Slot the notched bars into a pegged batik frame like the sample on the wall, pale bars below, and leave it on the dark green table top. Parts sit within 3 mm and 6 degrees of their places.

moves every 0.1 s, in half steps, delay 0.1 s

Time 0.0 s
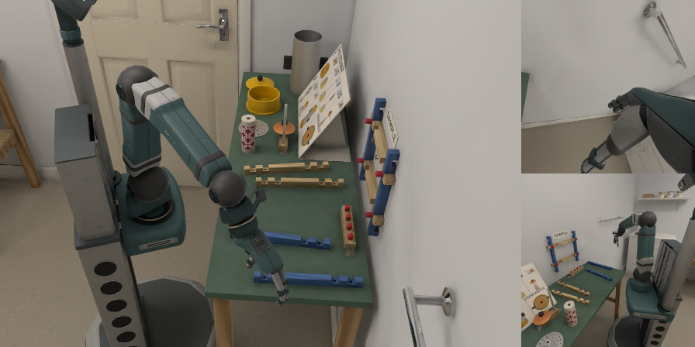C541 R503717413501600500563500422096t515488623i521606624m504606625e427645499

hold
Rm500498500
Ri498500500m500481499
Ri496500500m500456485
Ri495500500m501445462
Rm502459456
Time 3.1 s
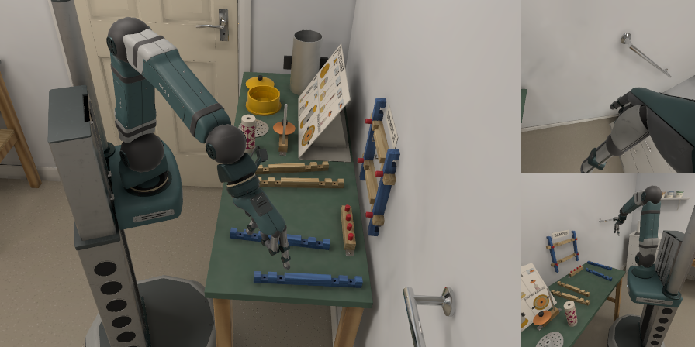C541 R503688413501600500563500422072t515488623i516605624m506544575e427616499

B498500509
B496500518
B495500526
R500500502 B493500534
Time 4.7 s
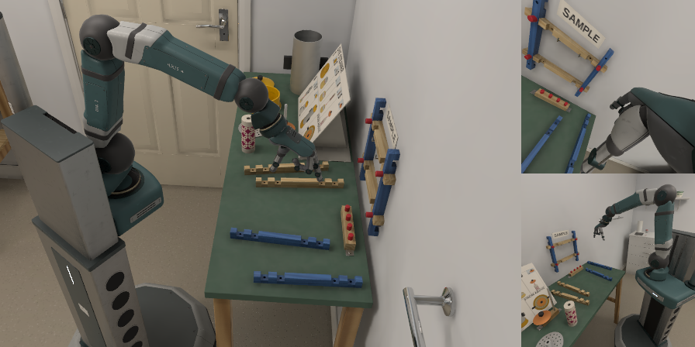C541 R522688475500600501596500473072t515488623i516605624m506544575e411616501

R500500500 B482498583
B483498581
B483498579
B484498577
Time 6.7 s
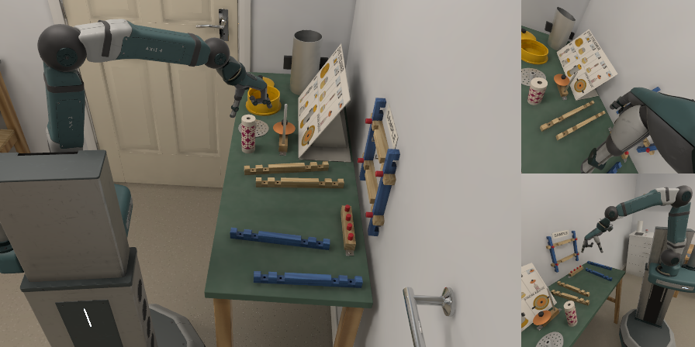C541 R494688541500600501590500544072t515488623i516605624m506544575e393616487

B498500498
B500500501
B498500504
B496499504
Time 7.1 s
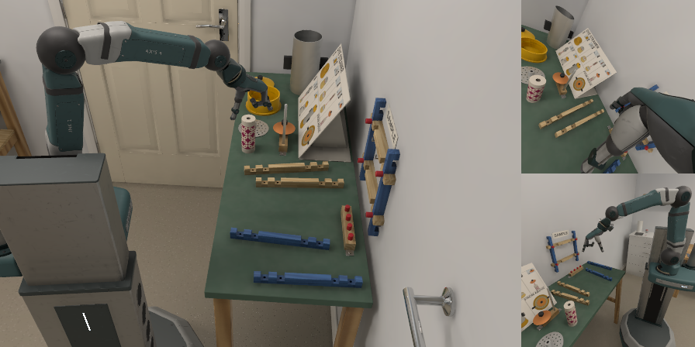C541 R494688539500600501590500544072t515488623i516605624m506544575e393616484

B496499504
B495499503
B494499504
B493499503
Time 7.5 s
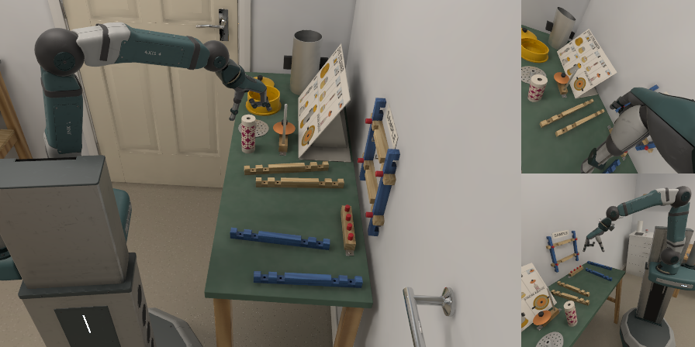C541 R494688539500600501589500545072t515488623i516605624m506544575e393616483

B493499503
B492500503
B491499504
B491499504
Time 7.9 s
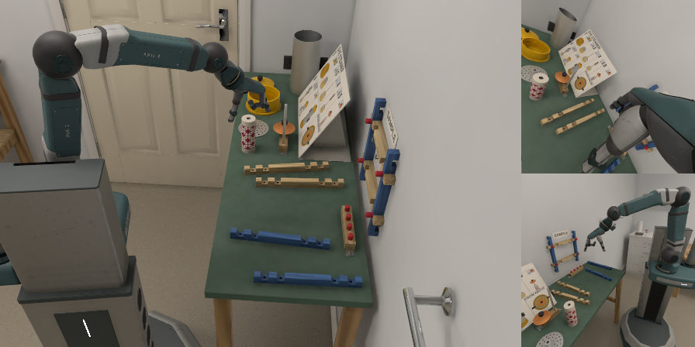C541 R493688537500600501589500546072t515488623i516605624m506544575e393616480

B490500504
B490500504
B490499505
B490499506
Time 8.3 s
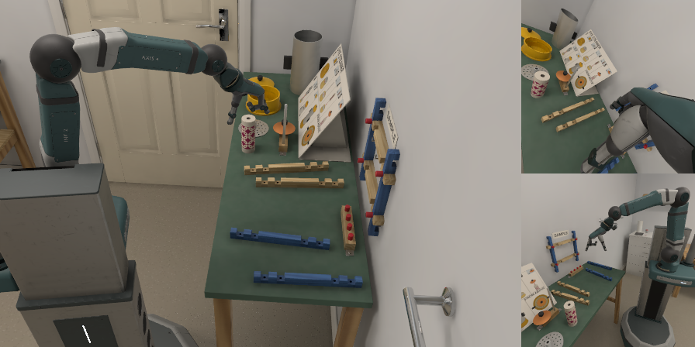C541 R492688534500600501588500547072t515488623i516605624m506544575e393616475

B489499506
B489500505
B489500504
B489500505
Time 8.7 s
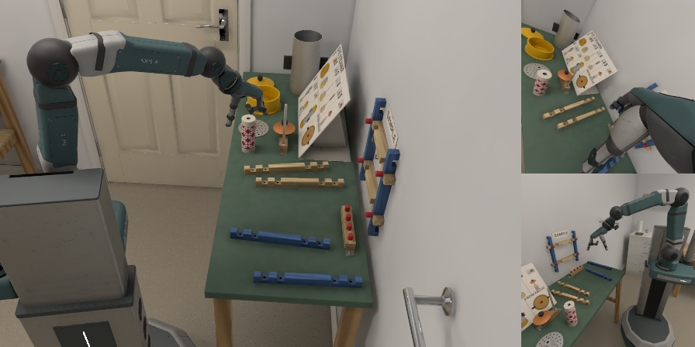C541 R491688531500600501587500549072t515488623i516605624m506544575e393616471

B489500506
B490500505
B490500505
B491500505
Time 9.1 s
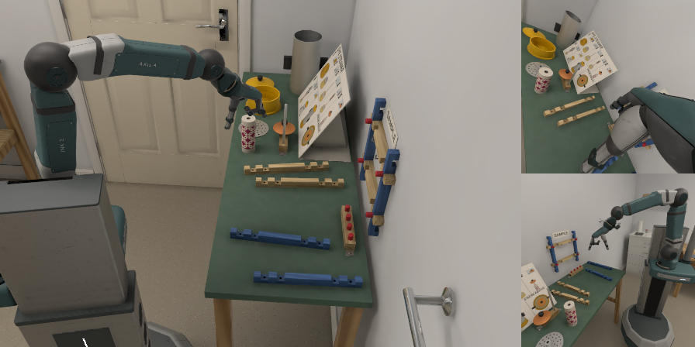C541 R491688528500600501586500550072t515488623i516605624m506544575e394616467

B491500505
B492500505
B492500505
B493500505
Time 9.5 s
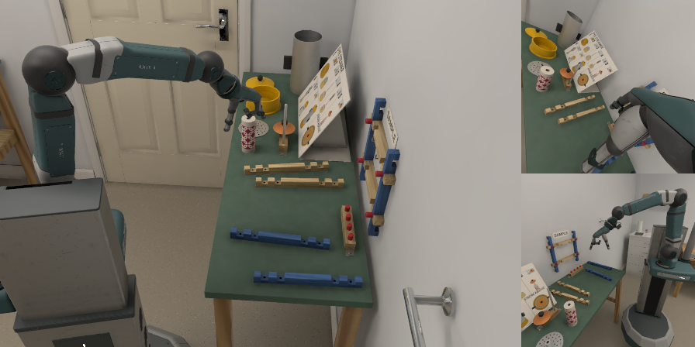C541 R490688526500600501586500551072t515488623i516605624m506544575e394616463

B494500504
B495500504
B495500504
B496500503
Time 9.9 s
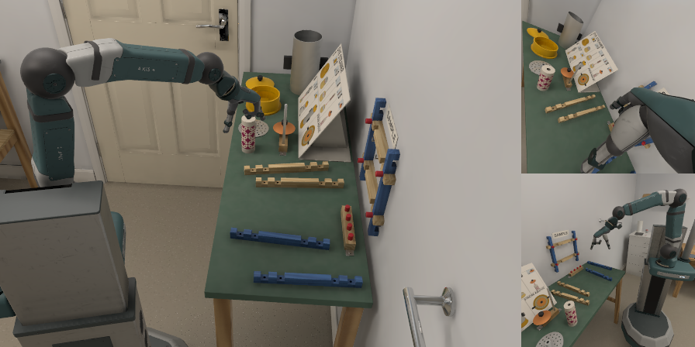C541 R489688525500600501585500552072t515488623i516605624m506544575e394616460

B497500502
hold
B499500501
hold
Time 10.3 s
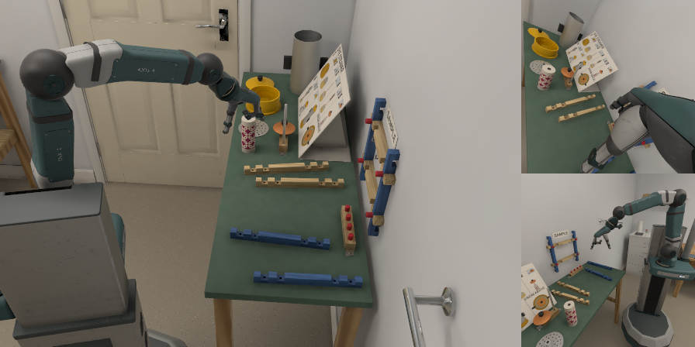C541 R489688524500600501585500553072t515488623i516605624m506544575e394616459

hold
hold
hold
hold
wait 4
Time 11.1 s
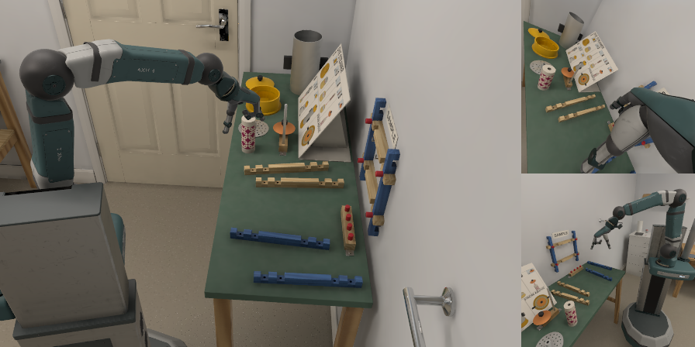C541 R489688524500600501585500553072t515488623i516605624m506544575e394616459

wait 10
R488506515500494500500t500511501i500489501
R475512535498488500500
R458520561497478497500t500514501i500487501
R442526580497472497500t500512500i500487500
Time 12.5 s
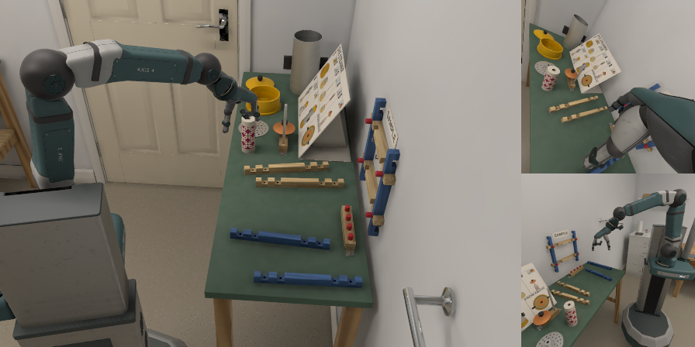C541 R487689527500600500583500556059t515496624i516596625m506544575e394616459

R433530594497468497500t500513500i500487500
R427532599497466497500t500512500i500488500
R424534602497466497500t500511500i500488500
R424534602497466495500t500510500i500488500
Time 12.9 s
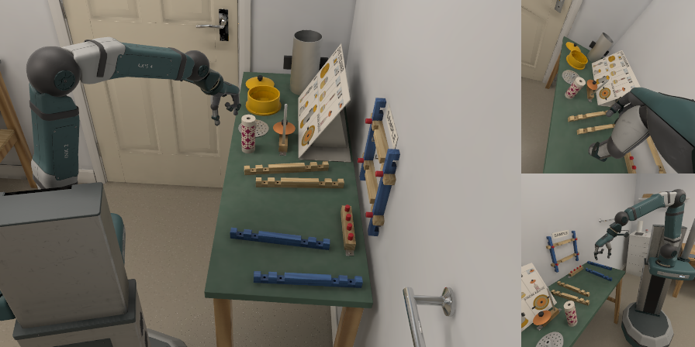C541 R474696546502600497567500574036t515511624i516581625m506544575e396617464

R422534604497466495500t500509500i500495500
R422534604499466496500t500499500
R420534603500466494500t501508499i501489498m500500498
R420532601500466494500t500504500i499498500m500500499
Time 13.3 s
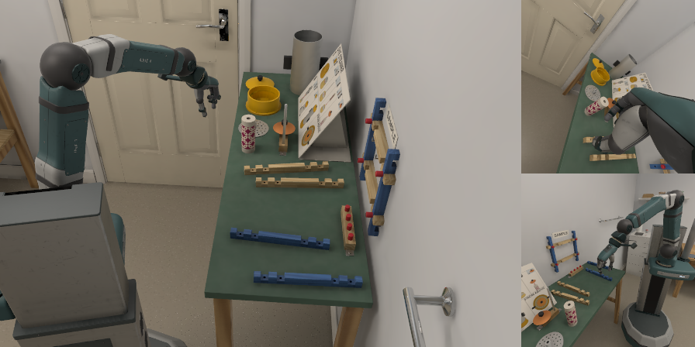C541 R459703567507600496547501588022t515521625i516572625m506544575e399619473

R424532596500468494500t501512498i501490498m500500499
R432530588500472494500t499499500i499503501m500500501
R445522569499480496500t499498500
R461514546500486498500t499496501i499505501
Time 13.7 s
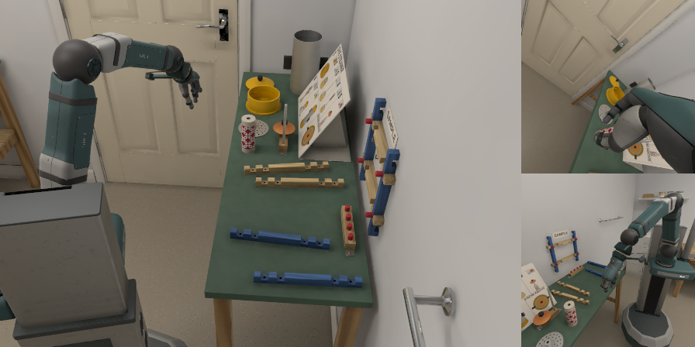C541 R445710587513599496525500597011t516528624i516564624m506544573e400623485

R480506524
hold
Ri500501500
hold
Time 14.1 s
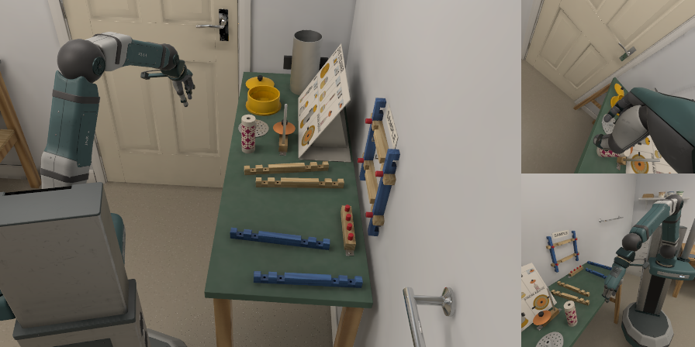C541 R440712593514599497519500598017t515524624i515569625m506544574e400625490

B501500500
B507500496
B520500489
R499502504 B534499482
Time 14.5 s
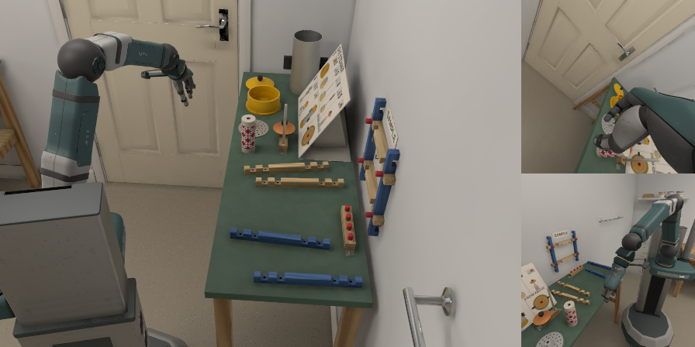C541 R441711593514599497520500598017t515524625i515569625m506544574e400625491

B546499477
R501502502 B555499474
B560499471
B561499468
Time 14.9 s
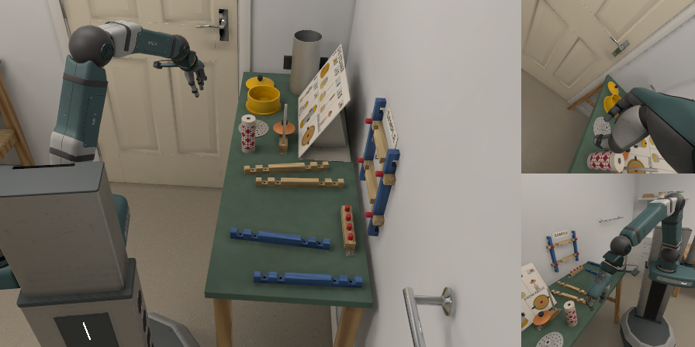C541 R450711610514599496528500596017t515524625i515569625m506544574e401625508

B558499469
B551499472
B541499477
B529500484
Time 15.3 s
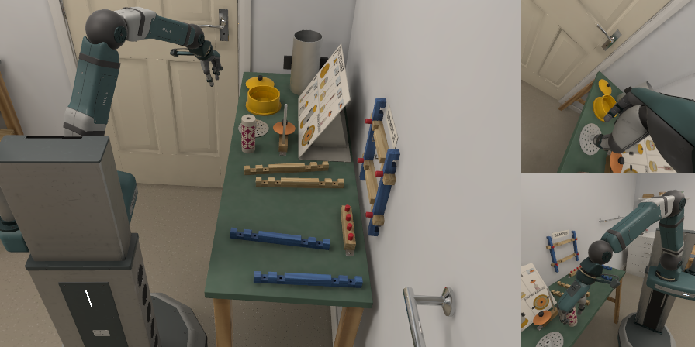C541 R462712628514599495536500593017t515524625i515569625m506544574e404625531

R499498498 B515500492
B502500496
B491500496
B483500494
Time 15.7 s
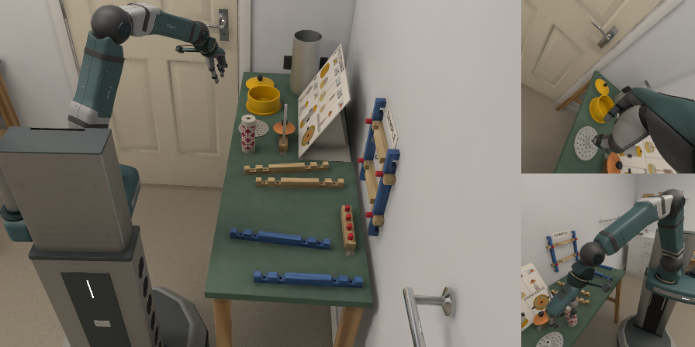C541 R464712631513599494538500593017t515524625i515569625m506544574e405625538

B475500490
B467500487
B459501485
B452501483
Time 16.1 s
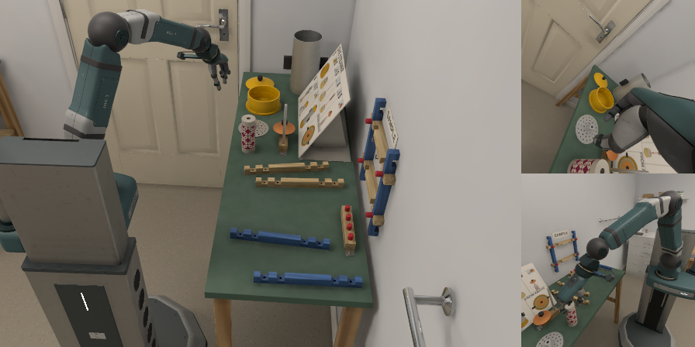C541 R468712617513599494540500591017t515524625i515569625m506544574e406625527

B446501483
B441501482
B437501480
R500500498 B433501478
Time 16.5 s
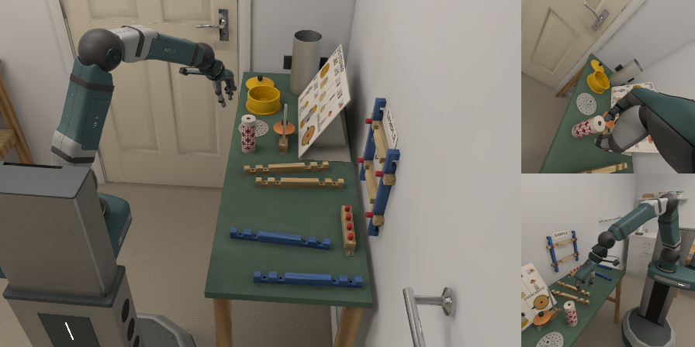C541 R474712588513599493545500589017t515524625i515569625m506544574e407625504

B431501478
B429502477
B429502477
B430502478
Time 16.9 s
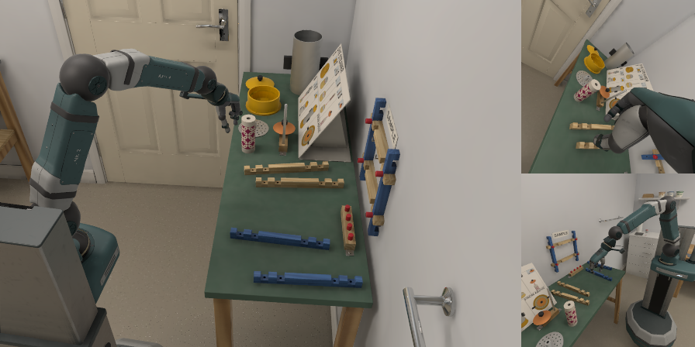C541 R478712556512599493551500586017t515524625i515569625m506544574e407625472

B431501480
B434501480
B438501480
B442501480
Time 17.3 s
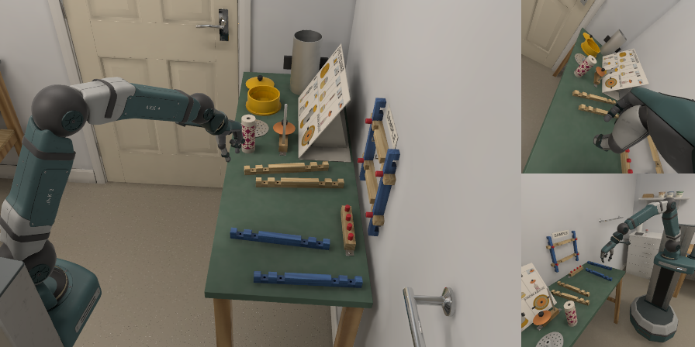C541 R481712516512599492557500582017t515524625i515569625m506544574e404625441

R500500502 B448501483
B455501486
B461501488
B469501491
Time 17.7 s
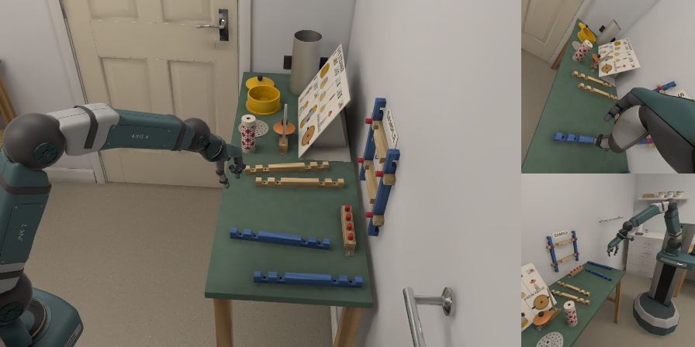C541 R481711492512599491561500580017t515524625i515569625m506544574e400625417

B477500494
B485500497
B494500497
B503500492
